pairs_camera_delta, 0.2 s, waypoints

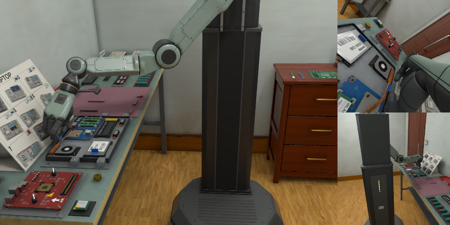R -402 88 1234, -25 89 38, -18 35 -92, 19, tips 22 29 129, 23 82 131, 8 52 90, -14 48 79. Base. Camera 618, -4 -91 -41

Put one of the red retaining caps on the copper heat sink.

position x=+2 y=-28 z=+5 rotation rx=-0.9 ry=+13.4 rz=+3.9 grip=-1 thumb thumb_x=+0 thumb_y=+1 thumb_z=-1 index index_x=+0 index_y=+0 index_z=+0 middle middle_x=+0 middle_y=+0 middle_z=-1 ring ring_x=+0 ring_y=+0 ring_z=-1 | base forward=+0 left=+0 turn_left=+0.0
